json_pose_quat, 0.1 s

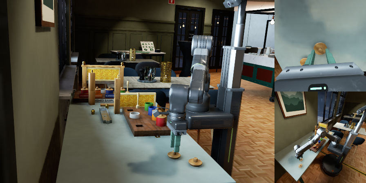R 427 577 46, 0 0 -100, -2 -100 0, 36. Base. Camera 820 1559 503, -22 -95 -22, -98 21 4
{"arm": {"position": [0.427, 0.577, 0.046], "rotation": [0.002, 1.000, -0.012, -0.001], "gripper": 0.036}, "base": [0.000, 0.000, 0.000]}

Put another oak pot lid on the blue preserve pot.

{"arm": {"position": [0.427, 0.577, 0.027], "rotation": [-0.001, 1.000, -0.012, -0.001], "gripper": 0.007}}
